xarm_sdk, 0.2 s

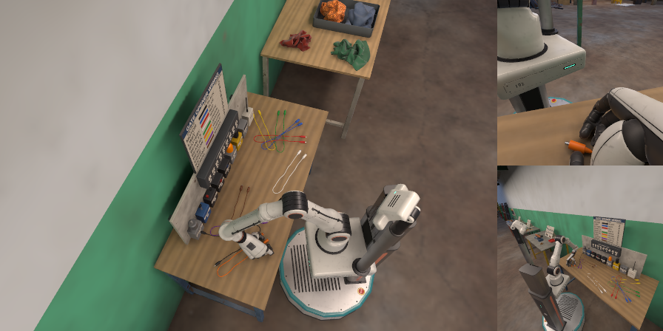R 403 -19 1, -34 -39 -86, -57 81 -14, 12, tips 25 43 154, 25 90 155, 9 61 105, -14 57 94, -31 56 85. Base. Camera 426 547 1819, 2 -50 -87, -100 5 -5
arm.set_servo_cartesian([402.5, -19.3, 0.9, -170.9, -29.5, -149.2])
arm.set_gripper_position(74)
arm.move_thumb(25.4, 42.7, 154.1)
arm.move_index(24.9, 90.5, 155.3)
arm.move_middle(8.7, 61.2, 105.3)
arm.move_ring(-14.2, 57.2, 93.6)
arm.move_little(-30.7, 55.9, 84.6)
base.move(0.0, 0.0, 0.0)

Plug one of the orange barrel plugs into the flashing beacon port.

arm.set_servo_cartesian([402.5, -20.2, -3.4, -171.1, -29.7, -149.3])
arm.move_thumb(23.5, 43.7, 155.1)
arm.move_index(23.9, 89.5, 157.3)
arm.move_middle(8.6, 61.4, 105.7)
arm.move_ring(-14.3, 57.3, 93.1)
arm.move_little(-30.1, 55.9, 83.9)
base.move(0.0, -0.1, 0.0)
